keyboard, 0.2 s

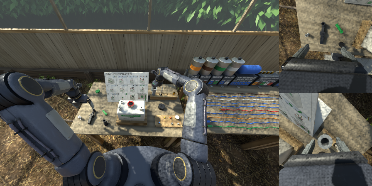R 150 651 632, -14 98 16, 73 0 68, 73. L -415 602 387, 0 100 0, 100 0 0, 110. Base. Head 0 49. Camera 797, 0 75 66, 100 0 0

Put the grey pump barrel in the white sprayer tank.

R> x25
